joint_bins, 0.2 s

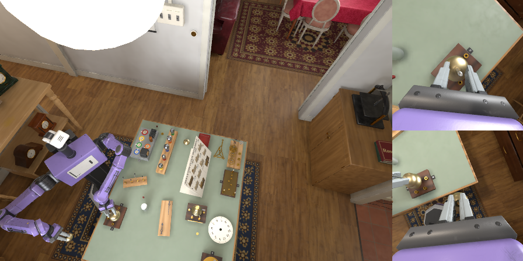R joints 129 82 76 118 67 100 -13, 479 -325 256, 42 15 -89, 34 -94 0, 15. L joints 121 12 63 99 78 62 44, 519 -55 130, 40 -19 -90, -42 -91 0, 38. Torso joints 733. Base. Camera 1100 188 1795, -34 37 -86, 70 71 3

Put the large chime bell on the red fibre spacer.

128 128 128 128 128 128 128 1 139 142 130 148 130 134 129 103 128 128 128 128
